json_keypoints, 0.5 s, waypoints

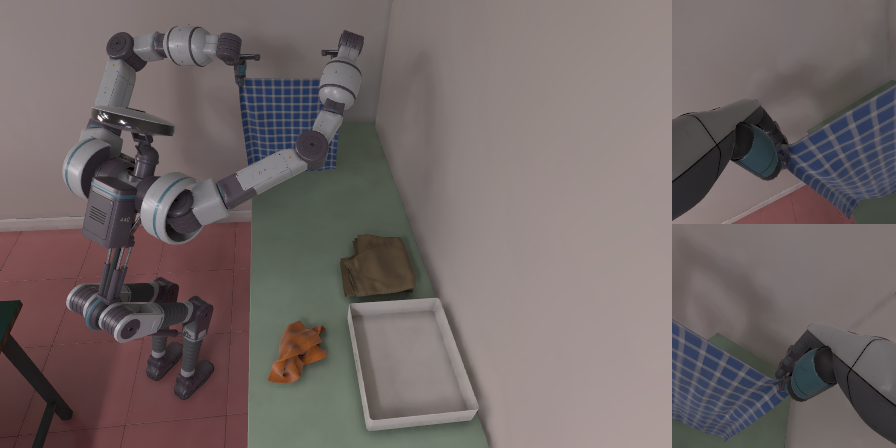R 941 -300 538, 14 10 -98, 78 60 18, 0, tips 19 53 151, 31 65 153, 6 67 154. L 700 18 516, 13 10 -99, -79 -59 -16, 0, tips 21 -51 151, 29 -67 154, 6 -66 152. Base. Camera -644 -1141 1371, 65 32 -69, 49 -87 6
{"right": {"points": [923.8, -312.7, 656.2, 933.2, -306.2, 536.3, 948.8, -294.2, 539.9], "thumb": [18.6, 53.2, 151.3], "index": [30.7, 65.5, 153.3], "middle": [5.7, 67.1, 153.6]}, "left": {"points": [684.2, 6.2, 634.6, 692.0, 12.1, 514.6, 707.8, 23.9, 517.9], "thumb": [21.1, -51.4, 150.7], "index": [28.6, -67.2, 153.5], "middle": [5.7, -65.8, 152.4]}, "base": [0.0, 0.0, 0.000]}

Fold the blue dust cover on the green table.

{"right": {"points": [925.0, -313.7, 654.9, 934.5, -307.2, 535.1, 950.1, -295.3, 538.6], "thumb": [24.5, 71.5, 144.3], "index": [29.4, 53.6, 148.4], "middle": [6.3, 60.4, 150.4]}, "left": {"points": [684.6, 6.4, 634.4, 692.4, 12.3, 514.4, 708.2, 24.1, 517.7], "thumb": [24.0, -68.1, 143.9], "index": [29.1, -53.9, 148.3], "middle": [6.1, -61.9, 150.5]}, "base": [0.0, 0.1, 0.000]}
